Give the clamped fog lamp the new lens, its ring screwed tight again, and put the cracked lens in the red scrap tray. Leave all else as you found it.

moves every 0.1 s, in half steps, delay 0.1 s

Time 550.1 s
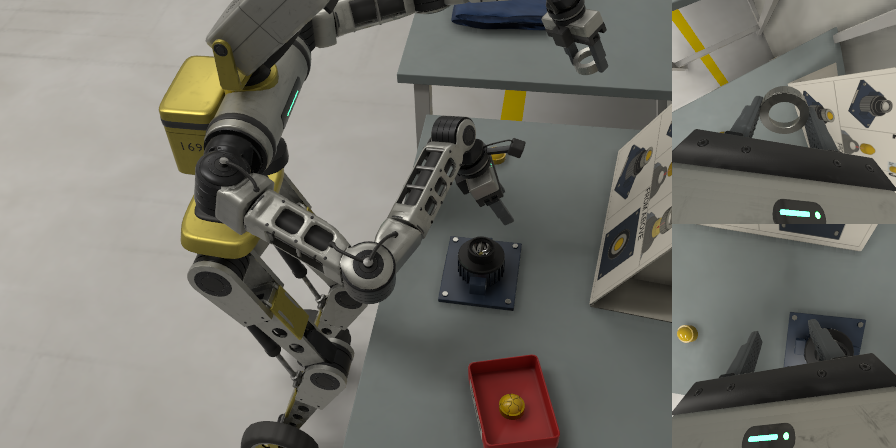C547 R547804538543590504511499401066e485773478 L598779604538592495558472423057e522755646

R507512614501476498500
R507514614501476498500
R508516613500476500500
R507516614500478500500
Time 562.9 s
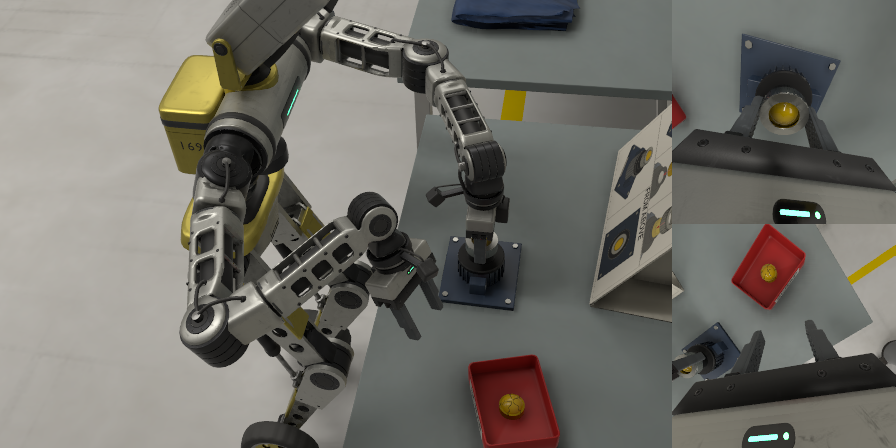C547 R505786459532592477442500419057e427760442 L534811517500600500533500594057e515757587

L499500502500608500500
L500502500500600500510
L499502502502564501500
hold
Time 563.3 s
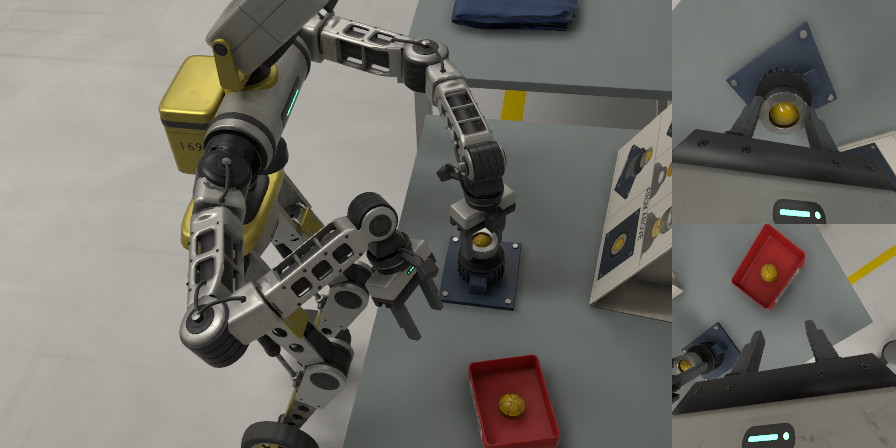C547 R505786459532592477442500419057e427760442 L534811517500600500588500548067e515757587

L500500500
L501500498500492500500
L500500500500456500500
L500500500500416500500e500506500
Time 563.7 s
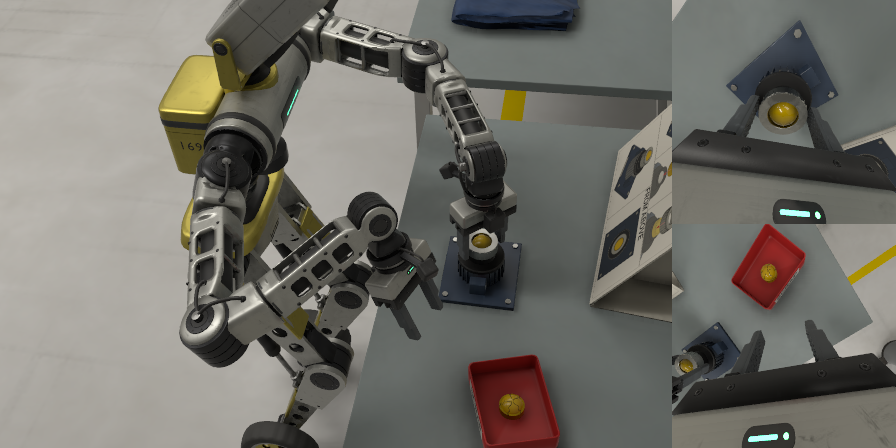C547 R505786459532592477442500419057e427760442 L534811517500600500587500549067e515757587

L500500500500396500500
L500500500500392500500
L500498500500392500500
L500500500500392500500
